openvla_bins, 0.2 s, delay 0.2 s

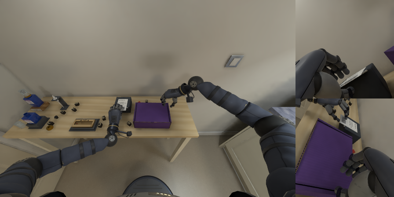R 133 43 651, -3 69 72, -96 -23 18, 30, tips 15 25 124, 21 69 125, 4 70 125, -13 70 122, -27 72 109. L -195 79 714, -1 -27 96, 1 96 27, 26, tips 15 -26 124, 21 -68 125, 4 -67 125, -12 -68 122, -28 -70 109. Base. Head 0 46. Camera 648, 0 -70 -72

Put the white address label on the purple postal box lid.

128 128 128 128 128 128 78 128 128 128 128 128 128 128 128 128 128 128 128 128 128 128 128 128 128 128 128 128 34 128 126 128 128 131 128 128 131 128 128 131 128 129 132 128 128 128 128 128 128
